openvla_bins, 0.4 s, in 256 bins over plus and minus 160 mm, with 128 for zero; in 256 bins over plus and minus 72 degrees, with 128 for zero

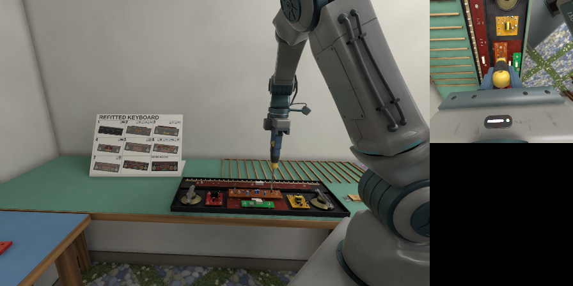R 211 28 730, -1 96 29, 1 30 -96, 31. Base. Camera 445, 1 -95 -30

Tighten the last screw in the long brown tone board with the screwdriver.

119 110 122 129 77 112 52 128 128 128
